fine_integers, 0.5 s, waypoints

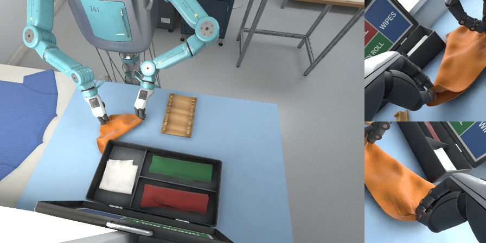R 519 48 890, 0 0 -100, 88 47 0, 0, tips 15 44 122, 22 51 124, 4 54 124. L 478 216 900, 21 -2 -98, -97 10 -21, 0, tips 15 -44 122, 22 -56 125, 4 -55 124. Base. Camera 894 441 1683, -46 -4 -89, -14 99 3
51945,4754,89031,16115,26945,27,0,1503,4402,12165,2174,5138,12375,426,5378,12395,47760,21555,89963,-20079,22142,-2327,0,1511,-4387,12182,2154,-5645,12496,389,-5498,12419,0,0,0

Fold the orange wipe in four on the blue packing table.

51791,1730,93146,15619,26978,683,0,1716,5543,11688,2054,4399,11999,448,5050,12264,49245,20054,93913,-18415,23850,-2230,0,1674,-5596,11677,2041,-4522,12063,438,-5195,12289,5,7,0
